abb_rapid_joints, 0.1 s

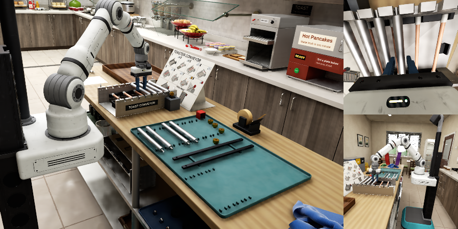R joints -38 46 82 0 52 124, 556 391 104, 1 0 -100, -100 -8 -1, 32. Torso joints 582. Base. Camera -152 -1054 635, 50 77 -39, 85 -52 6
MoveAbsJ [-38.3,45.8,81.9,-0.1,51.9,123.6], vmax, fine, tool0;
g_MoveTo 32.1;
Set_torso [582.3];
Set_base [0.0,0.0,0.0];

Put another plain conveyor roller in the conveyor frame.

MoveAbsJ [-36.8,41.7,83.8,0.0,54.1,122.2], vmax, fine, tool0;
Set_base [0.1,0.0,0.0];
